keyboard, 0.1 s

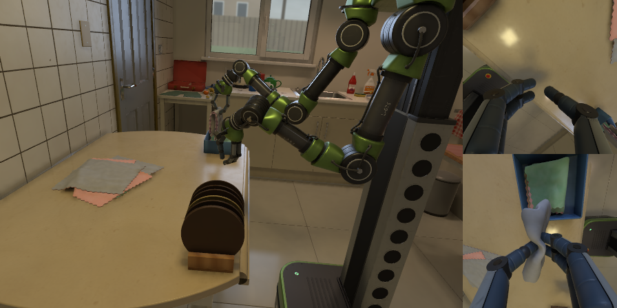R -39 326 1436, -11 99 0, 99 11 -4, 0, tips 0 -9 145, 12 7 148, -12 8 148. L 3 387 949, -16 97 18, -65 -24 72, 13, tips 0 16 145, 12 -15 146, -12 -15 147. Base. Camera 1342, 2 36 93, 100 -6 0

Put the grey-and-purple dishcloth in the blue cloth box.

R> d1 w9 e1
